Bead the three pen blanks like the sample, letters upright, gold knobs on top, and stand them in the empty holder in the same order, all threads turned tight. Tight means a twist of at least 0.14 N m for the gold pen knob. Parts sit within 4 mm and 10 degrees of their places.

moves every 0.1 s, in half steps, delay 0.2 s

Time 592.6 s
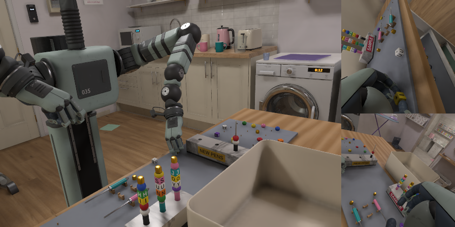C518 R441547385511594533595500468016t514519590i514559592m505536563r492534555e349510400 L498600444521598496519500598005t515474590i515448592m505463563r492466556e519511521

Lt500498498i500503497m500500498r500500498
Lt501495497i501505496m500500497r500500497
Li501504498
Lt501494498i501505498m500500497r500500498
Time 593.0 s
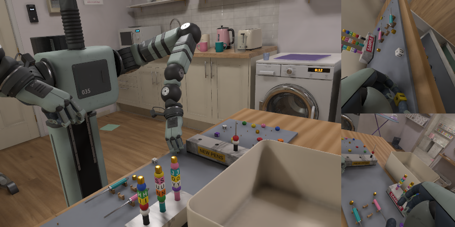C518 R441547385511594533595500468016t514519590i514559592m505536563r492534555e349510400 L498599444521598496519500598005t514475590i515450591m505463562r492466555e519511521

Li501506498r500500498
Lm500500497r500500498
Lt500494498r500500498
hold
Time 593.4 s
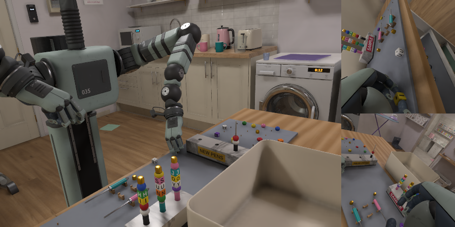C518 R441547385511594533595500468016t514519590i514559592m505536563r492534555e349510400 L498600444521598496519500598004t515474590i516451591m505463559r492466552e519511521

L501490502m500500497r500500498
L501476502
L503458501500498500500
L505440497500494500500t501494498i501506497m500499498r500499498
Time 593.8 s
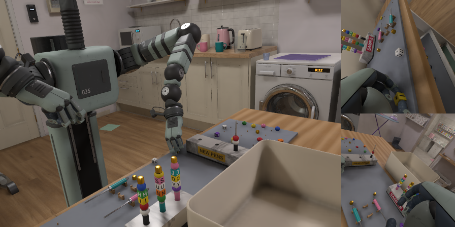C518 R441547385511594533595500468016t514519590i514559592m505536563r492534555e349510400 L498599444521598496519500598004t514474590i516451592m505463556r492466550e519511522

L519416493500486500500
L531396487500476500500
L541388483499468498500e471442509
L546394480499466498500r500499499e470450501
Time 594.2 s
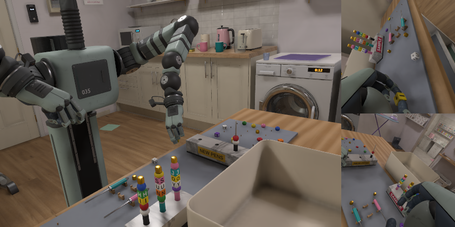C518 R441547385511594533595500468016t514519590i514559592m505536563r492534555e349510400 L500587443521598497515500599004t515473590i516451592m505463553r492465548e516503524

L559406471499458498500e468458484
L576424464499450498500e467470463
L593456458498444496500e470490441
L604486452498442496500e473510422
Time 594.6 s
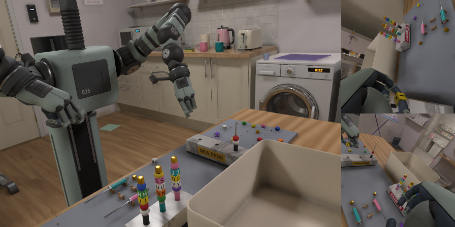C518 R441547385511594533595500468016t514519590i514559592m505536563r492534555e349510400 L511564438522598502489501599004t515473590i516451592m505462553r492464547e510491525

L608508452498442496500e474530408
L599520457498446496500e472542405
L576522468498458496500e476546418
L551518478498472496500e482542440
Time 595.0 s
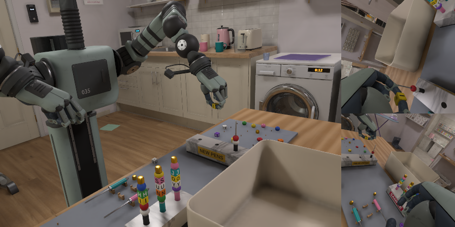C518 R441547385511594533595500468016t514519590i514559592m505536563r492534555e349510400 L532559428520597510449502586004t515473590i516451592m505462553r492464547e504492510

L527512491499486498500
hold
L500500504499500498500
hold
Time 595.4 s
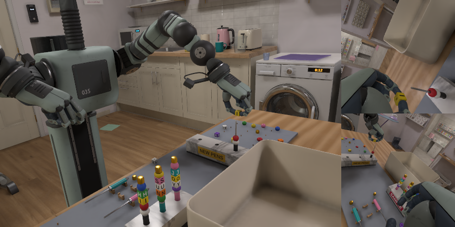C518 R441547385511594533595500468016t514519590i514559592m505536563r492534555e349510401 L544563423518597514431503572004t515473590i516451592m505462553r492464547e500500498

hold
L490500489499498498500
L483502479
L483506479499498498500
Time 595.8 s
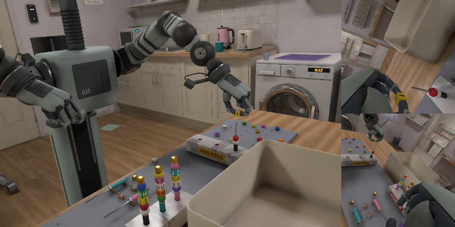C518 R441547385511594533595500468016t514519590i514559592m505536563r492534555e349510401 L544563423519597514430503572004t515473590i516451592m505462553r492464547e500500498

L489508487
L494512496
L499514503
L500518504
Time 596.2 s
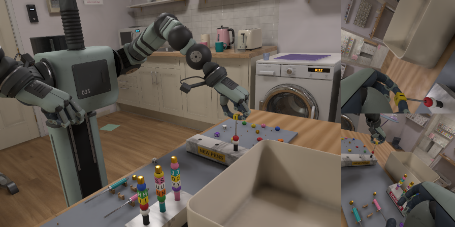C518 R441547385511594533595500468016t514519590i514559592m505536563r492534555e349510401 L541564418520597514429504571004t515473590i516451592m505462553r492464547e497501493

L500522504t501495499i500505498
Lt500498499i500502499
L500504504t500501500i500499500
hold
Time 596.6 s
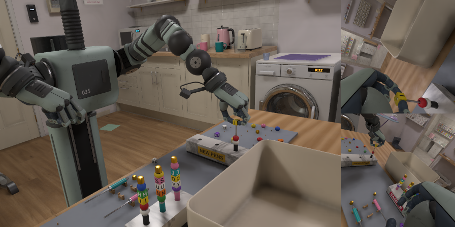C518 R441547385511594533595500468016t514519590i514559592m505536563r492534555e349510401 L541568418520597514429505571004t515473590i515451592m505462553r492464547e498503493

Lt500501500i500499500
Lt500501500i500499500
L499500503t500504500i500497499
Lt499507500i499493499m500501503r500501502
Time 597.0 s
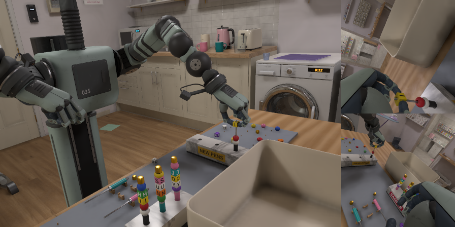C518 R441547385511594533595500468016t514519590i514559592m505536563r492534555e349510401 L541569418520597514429505571006t515475590i515449592m505462553r492464547e498503493

Lt499505500m500501506r500502505
Lt500501500m500502506r500502507
Lm500500505
Lm500500504r500500504
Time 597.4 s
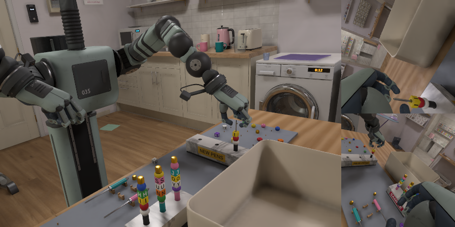C518 R441547385511594533595500468016t514519590i514559592m505536563r492534555e349510401 L541569418520597514429505571014t514480590i515444591m505463556r492465549e498504493

hold
hold
L513486518r500500501
L529482533496498502500m500500501
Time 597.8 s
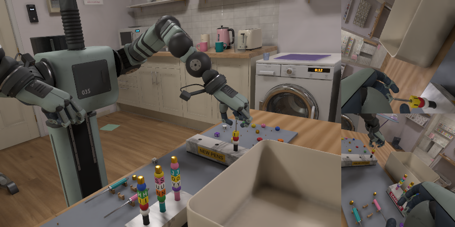C518 R441547385511594533595500468016t514519590i514559592m505536563r492534555e349510401 L541569418520597514429504571014t514479590i514442591m505464561r492466555e498504493

L547508546483494515500
L556544555470490530500
L563570561461486539500
L563578561458484538500
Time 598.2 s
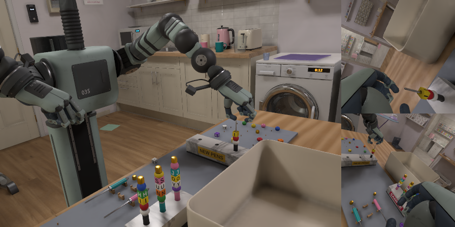C518 R441547385511594533595500468016t514519590i514559592m505536563r492534555e349510401 L546568423516598509428505569014t514479590i514442591m505464562r492466555e504502500

L559578558460484537500
L552570553463486533500
L540554541470490525500
L527536529480494518500
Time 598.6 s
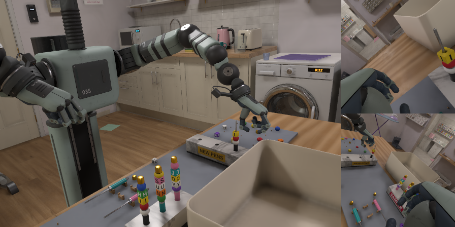C518 R441547385511594533595500468016t514519590i514559592m505536563r492534555e349510401 L559585435489598481420503560014t514479590i514442591m505464563r492466555e520514521

L513516514489496510500
L503504505
hold
hold
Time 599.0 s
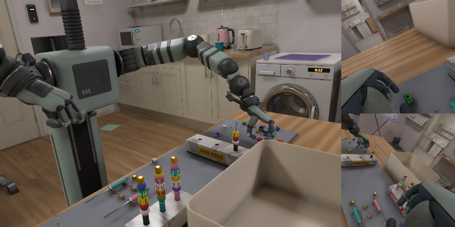C518 R441547385511594533595500468016t514519590i514559592m505536563r492534555e349510401 L565593441477591465416500555014t514479590i514442591m505464563r492466555e524524530

L499514489500502500500
L499528479
L498532481
L498524492
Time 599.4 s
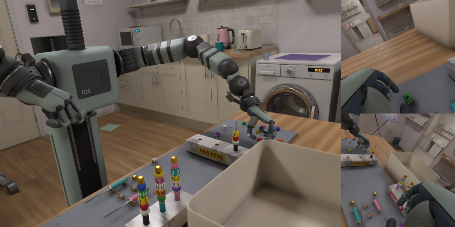C518 R441547385511594533595500468016t514519590i514559592m505536563r492534555e349510401 L565594440477591464416500555014t514479590i514442591m505464563r492466555e524524529

L500514500
L499504503
hold
Lt500498500i500501500
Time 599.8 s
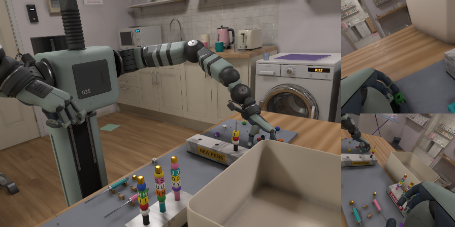C518 R441547385511594533595500468016t514519590i514559592m505536563r492534555e349510401 L565600437477591465417500555014t514479590i514442591m505464563r492466555e523528525

Lt500495500i500504500
hold
L499498503i500504500
Lt500498500i500504500
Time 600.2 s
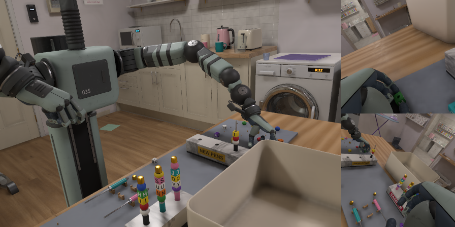C518 R441547385511594533595500468016t514519590i514559592m505536563r492534555e349510401 L565600437477591465417500555010t514477590i514444591m505464563r492466555e523528525

Li500504500
Lt500498500i500505500
Lt500498500i501505500
Lt500501500i500501500
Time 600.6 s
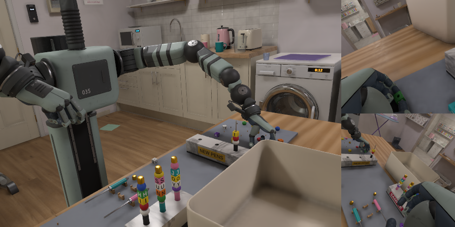C518 R441547385511594533595500468016t514519590i514559592m505536563r492534555e349510401 L565600437477591465417500555005t514474590i515448591m505464563r492466555e523528525

Lt500499498i500502498m500500499r500500499
Lt501496497i501504497m500500497r500500497
Lt501494497i501505497
Lt501494498i501506498m500500497
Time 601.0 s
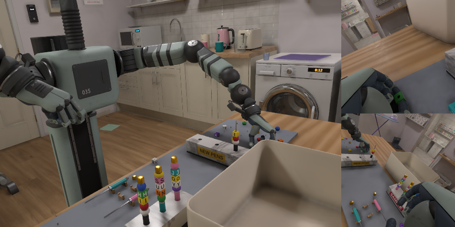C518 R441547385511594533595500468016t514519590i514559592m505536563r492534555e349510401 L565600437477591465417500555005t514474590i515450591m505464562r492466555e523528525

Lm500500497r500500498
Lr500500498
Lt500494498m500500497r500500498
Lr500500498
L499496503
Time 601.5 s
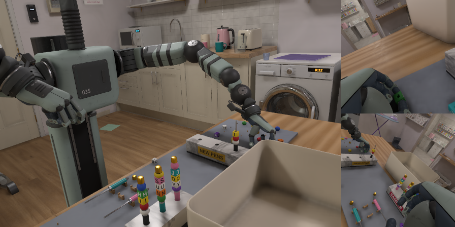C518 R441547385511594533595500468016t514519590i514559592m505536563r492534555e349510401 L565600437477591465417500555004t515473590i515451592m505464558r492466552e523528525

L499488503i501506497m500500498r500500498
L498478501e500496500
L495464498500502500500e499488503
L489450496t501494498m500499498r500499499e498480501
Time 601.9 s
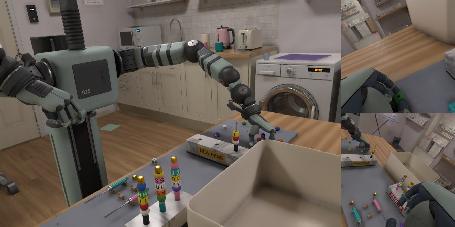C518 R441547385511594533595500468016t514519590i514559592m505536563r492534555e349510401 L565599437477591465417500555004t514473590i515451592m505464556r492466550e523527525

L472434483499506498500
L452424470499512498500
L442418462497516499500
L442420462497516499500r500499499
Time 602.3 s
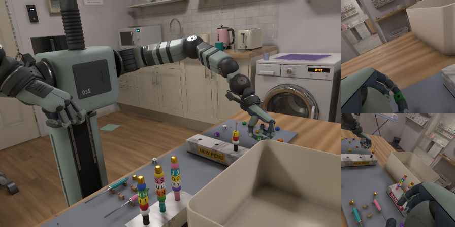C518 R441547385511594533595500468016t514519590i514559592m505536563r492534555e349510401 L562589435476591465418500557004t514473590i515451592m505463553r492465548e523523526

L442422462496514497500
L445426464496512497500
L458444473499510498500
L472462483500508500500
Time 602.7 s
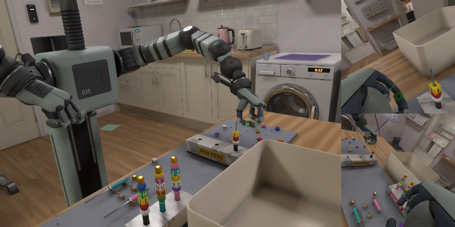C518 R441547385511594533595500468016t514519590i514559592m505536563r492534555e349510401 L550572426474590466425503566004t515473590i515451592m505463553r492465547e520513524

L486482494
hold
hold
hold
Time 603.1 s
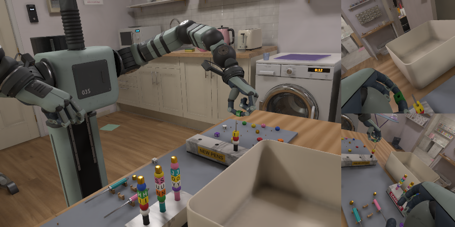C518 R441547385511594533595500468016t514519590i514559592m505536563r492534555e349510401 L543563421473590467429504570004t515473590i515451592m505463553r492464547e518509521

L499498503
L493498495500494500500
L482500482499484498500
L479504479499482498500
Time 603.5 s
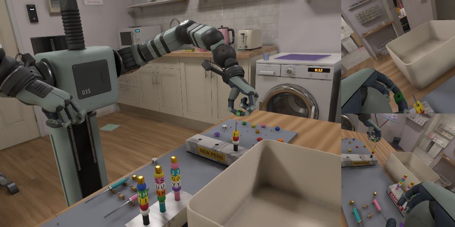C518 R441547385511594533595500468016t514519590i514559592m505536563r492534555e349510401 L543563422472590467429504570004t515473590i515451592m505463553r492464547e518509521

L482508486502486499500
L492516497
L499522503
L502530504
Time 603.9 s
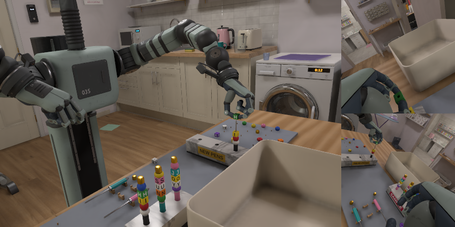C518 R441547385511594533595500468016t514519590i514559592m505536563r492534555e349510401 L540564418477591465421504562004t515473590i515451592m505463553r492464547e517508517

L500538504
L498532505t501497499i501503498
L500514504t500501500i500501500
L499502503i500499500
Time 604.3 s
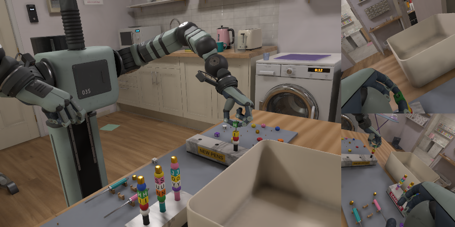C518 R441547385511594533595500468016t514519590i514559592m505536563r492534555e349510401 L540571418477591465421504561004t515473590i515451592m505463553r492464547e517511517

Lt500501500
Lt500501500i500498500
Lt500502500
Lt499506500i499494499
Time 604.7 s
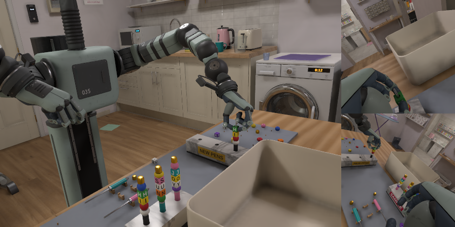C518 R441547385511594533595500468016t514519590i514559592m505536563r492534555e349510401 L540573418477591465421504561006t515474590i515450592m505463553r492464547e518512517

Li499493499m500501504r500501504
Lt500503500i499495500m500501506
Lm500502506r500500505
Lt500499500m500500505r500501505
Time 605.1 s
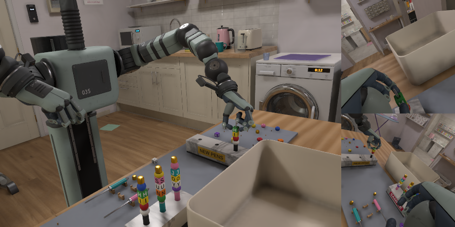C518 R441547385511594533595500468016t514519590i514559592m505536563r492534555e349510401 L540573418477591465421504561013t514479590i514445591m505463553r492465548e518512517

Lm500499504
Lm500499503r500501503
hold
hold
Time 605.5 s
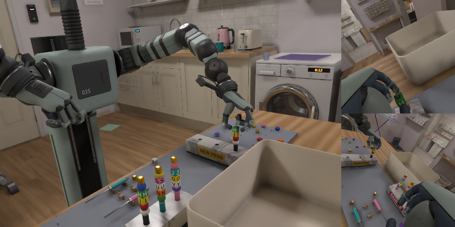C518 R441547385511594533595500468016t514519590i514559592m505536563r492534555e349510401 L540573418477591465421504561014t514479590i514443592m505464560r492466554e518512517

L515486522t500501500i500498500
L532478544500498500500e513498536
L554494567498490501500
L571520583499484503500
